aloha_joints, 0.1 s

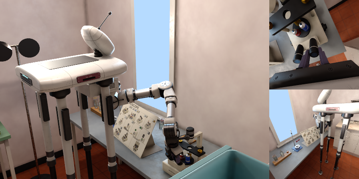R joints 37 103 105 103 89 89 -125, 338 -484 152, 31 8 -95, -21 -97 -15, 29. Torso joints 673. Base. Camera -628 -1374 1026, 58 75 -33, 78 -62 -3
[0.654, 1.796, 1.834, 1.799, 1.560, 1.559, -2.184, 0.26, 0.673, 0.000, 0.000, 0.000]

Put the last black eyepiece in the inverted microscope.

[0.653, 1.794, 1.835, 1.799, 1.562, 1.557, -2.183, 0.39, 0.673, 0.000, 0.000, 0.000]
